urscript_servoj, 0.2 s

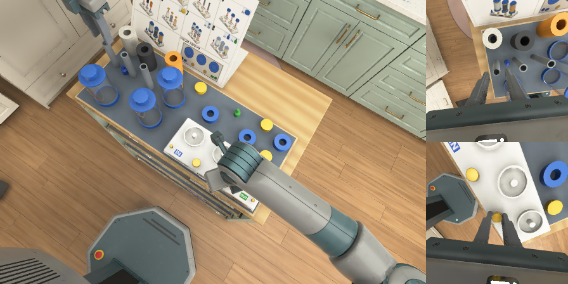R joints 78 38 -91 124 77 -88 32, 481 -146 62, 0 0 -100, 80 -59 0, 25. L joints 100 56 -104 93 95 -84 36, 627 407 161, 0 0 -100, 0 -100 0, 40. Torso joints 801. Base. Camera 350 -139 785, 28 13 -95, 55 -83 5
servoj([1.3619, 0.6668, -1.5927, 2.1595, 1.3432, -1.5378, 0.5638]) # right
rq_move(206) # right
servoj([1.7507, 0.9809, -1.8204, 1.6280, 1.6653, -1.4647, 0.6264]) # left
rq_move(175) # left
set_torso([0.801])
set_base([0.000, 0.000, 0.0000])

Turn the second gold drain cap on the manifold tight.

servoj([1.3184, 0.6668, -1.5399, 2.1579, 1.3304, -1.5741, 1.1287]) # right
rq_move(255) # right
set_base([0.000, 0.000, 0.0005])
